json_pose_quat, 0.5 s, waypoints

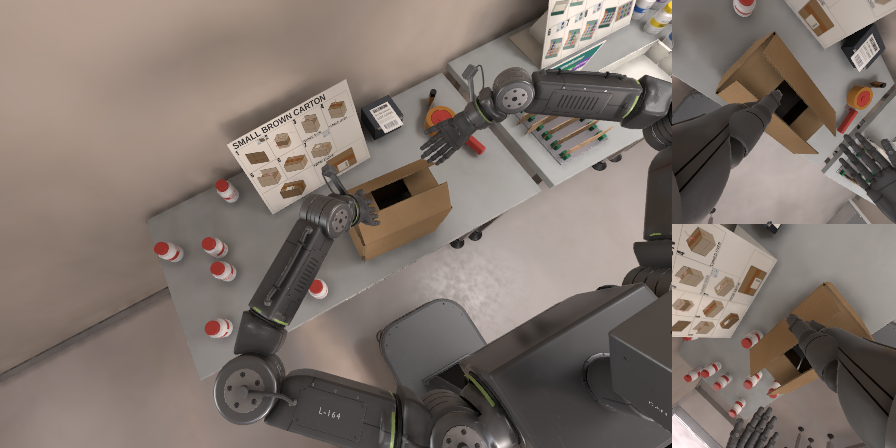R 551 -62 415, 8 98 -18, 17 -19 -97, 24, tips 47 87 63, 23 120 81, 4 127 89, -15 122 82, -33 103 72. L 485 63 414, -1 -98 -18, -18 -18 97, 24, tips 46 -87 63, 22 -119 83, 4 -129 86, -15 -122 82, -34 -103 71. Base. Camera 260 257 1061, 32 -9 -95, -47 -88 -8
{"right": {"position": [0.551, -0.062, 0.415], "rotation": [0.636, -0.766, -0.040, -0.085], "gripper": 0.024, "thumb": [0.047, 0.087, 0.063], "index": [0.023, 0.120, 0.081], "middle": [0.004, 0.127, 0.089], "ring": [-0.015, 0.122, 0.082], "little": [-0.033, 0.103, 0.072]}, "left": {"position": [0.485, 0.063, 0.414], "rotation": [0.637, 0.766, -0.073, 0.051], "gripper": 0.024, "thumb": [0.046, -0.087, 0.063], "index": [0.022, -0.119, 0.083], "middle": [0.004, -0.129, 0.086], "ring": [-0.015, -0.122, 0.082], "little": [-0.034, -0.103, 0.071]}, "base": [0.000, 0.000, 0.000]}

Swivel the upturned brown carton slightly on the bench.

{"right": {"position": [0.509, -0.141, 0.363], "rotation": [0.613, -0.784, -0.029, -0.092], "thumb": [0.046, 0.087, 0.062], "middle": [0.004, 0.130, 0.084]}, "left": {"position": [0.529, 0.142, 0.363], "rotation": [0.620, 0.779, -0.082, 0.044], "gripper": 0.025, "index": [0.023, -0.121, 0.080]}}
